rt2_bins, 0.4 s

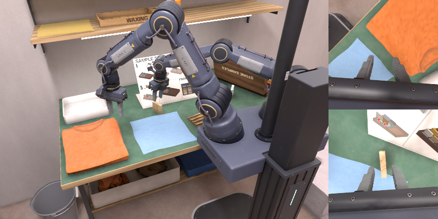R 530 274 923, 19 8 -98, 40 -92 0, 36. L 302 541 1032, 0 1 -100, 71 71 1, 40. Base. Camera -602 639 1614, 79 -28 -55, -36 -93 -4

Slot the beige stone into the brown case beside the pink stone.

0 128 130 126 128 128 128 171 128 128 128 128 128 128 162 128 128 128
